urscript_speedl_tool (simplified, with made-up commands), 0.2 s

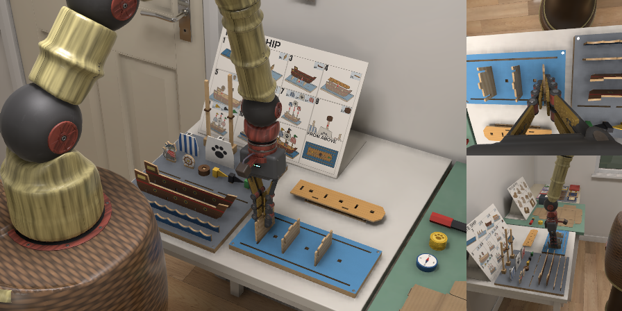R 52 1166 1343, 3 99 -14, -86 10 50, 3. Base. Camera 1207, -1 59 81, 100 2 0

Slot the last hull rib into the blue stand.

speedl(in_tool([-0.012, -0.021, 0.008, -0.28, -0.02, 0.02]), a=5)
rq_move(255)
set_base([0.000, 0.000, 0.00])
